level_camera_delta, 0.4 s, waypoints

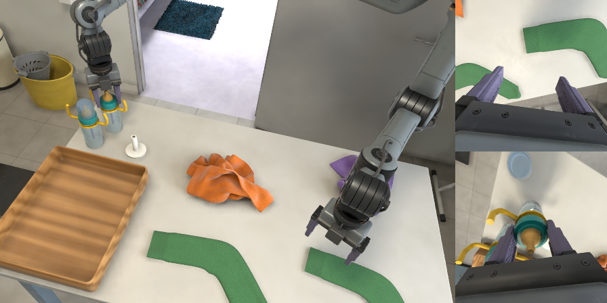R -314 798 877, 0 100 0, 93 0 38, 53. L 301 742 378, 0 100 0, 77 0 -64, 94. Base. Camera 926, 7 76 65, 100 -9 0

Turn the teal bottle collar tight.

R502505501500599500489 L501500500 B500500500
